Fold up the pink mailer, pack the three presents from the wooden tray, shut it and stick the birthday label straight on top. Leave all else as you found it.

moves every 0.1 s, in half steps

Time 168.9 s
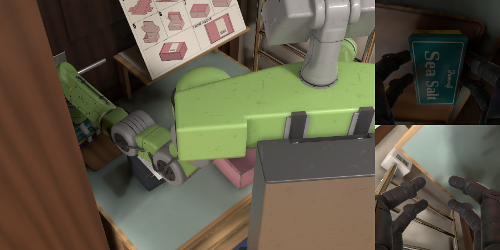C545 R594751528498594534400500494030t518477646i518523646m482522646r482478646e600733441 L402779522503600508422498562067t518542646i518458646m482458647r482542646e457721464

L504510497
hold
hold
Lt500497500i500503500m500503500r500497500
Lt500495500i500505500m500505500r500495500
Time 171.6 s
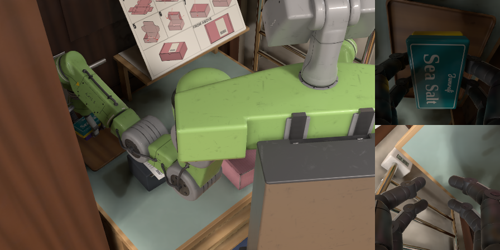C545 R594751528498594534400501494030t518477646i518523646m482522646r482478646e600733441 L412762513503600509421497562048t518532646i518468646m482468646r482533646e464719457

L570450472498494498500
L566466509495476497500
L559482551493456497500
L556494576491446497500
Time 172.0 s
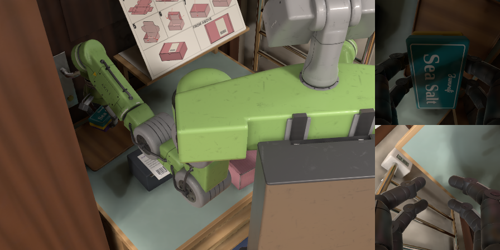C545 R594751528498594534400501494030t518477646i518523646m482522646r482478646e600733441 L427754517502600506409499542048t518532646i518468646m482468646r482533646e473715455

L553496582492446499500
L551496585494446499500
L548494581494448501500
L539494564496458501500
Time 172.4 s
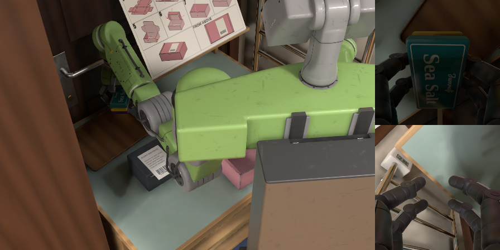C545 R594751528498594534400501494030t518477646i518523646m482522646r482478646e600733441 L437754535500600500400500505048t518532646i518468646m482468646r482533646e475708468

L530494546498470500500
L516496524500484500500
hold
L515490516
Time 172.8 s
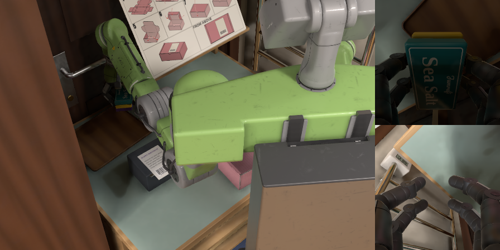C545 R593751527499594535400501494030t518477646i518523646m482522646r482478646e600733441 L438755537501600500400501495048t518533646i518469646m482469647r482534647e475706471

hold
L514490510
L500490486
L489488457
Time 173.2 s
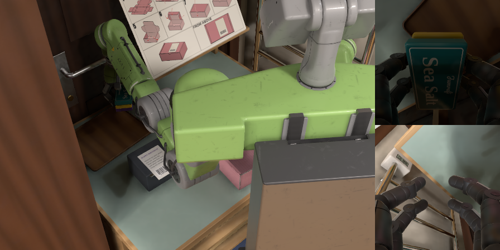C545 R594751528498594534400501494030t518477646i518523647m482522646r482478646e600733441 L438755536502600501400502495048t519533646i518469646m482469647r482534647e475706470

L498490431501498504500
L517496420507498503500
L535498423508498501500
L547496429508500501500
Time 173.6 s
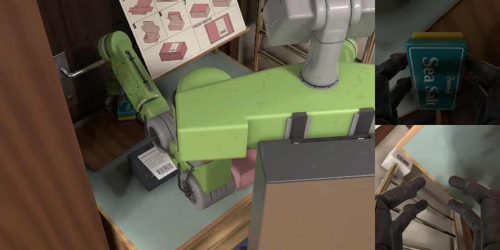C545 R594751528498594534400500494030t518477646i518523646m482522646r482478646e600733441 L441754523500600506400500494048t519533646i518469646m482469647r482534647e481711456

L554498436508500501500
L555498440508500501500
L544498450506500499500
L532498462504502497500
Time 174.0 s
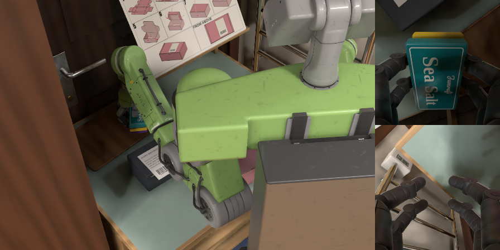C545 R594751528498594534400500494030t518477646i518523646m482522646r482478646e600733441 L452754510498599514400499493048t519533646i518469646m482469647r482534647e490721442

L516498477502502498500
hold
hold
hold
